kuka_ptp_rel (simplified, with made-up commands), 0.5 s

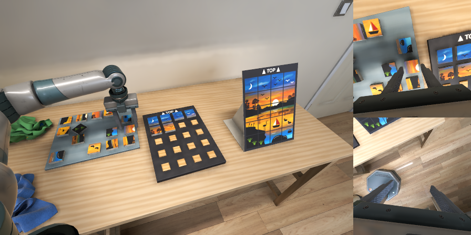R joints 3 112 5 127 -67 83 -144, 386 -462 274, 0 0 -100, 0 -100 0, 128. L joints 71 61 -78 103 80 -87 72, 571 396 46, 0 0 -100, 50 -86 0, 60. Torso joints 633. Base. Head 17 44. Camera 132 24 612, 69 21 -70, 29 -96 0

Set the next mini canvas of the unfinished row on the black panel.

L: PTP_REL {A1 -1.35, A2 -0.24, A3 -0.28, A4 -0.50, A5 -1.00, A6 1.32, A7 -0.14}
